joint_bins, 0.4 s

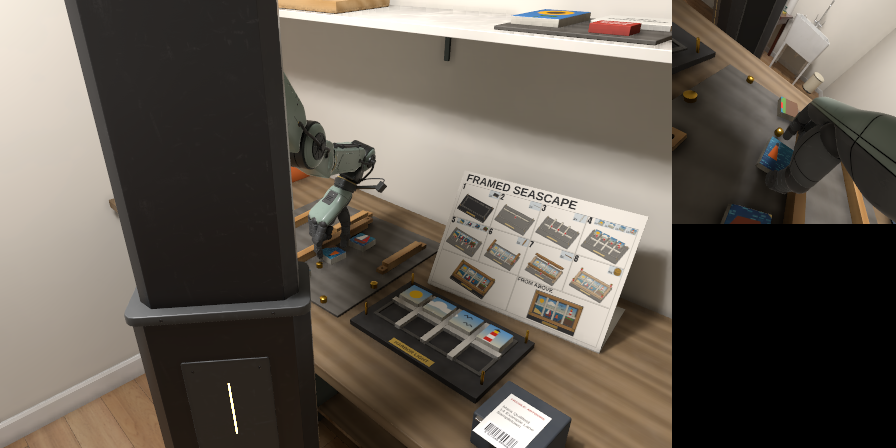R joints 30 30 42 15 -107 -156, 469 -191 43, 0 0 -100, -58 82 0, 41, tips 20 15 149, 20 97 150, 8 52 89, -13 49 80. Torso joints 826. Base. Camera -776 -137 782, 88 -5 -47, -7 -100 -3

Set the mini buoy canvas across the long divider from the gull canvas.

128 132 114 127 137 125 67 128 131 128 128 122 128 128 128 128 128 128 128 128 128 128 128
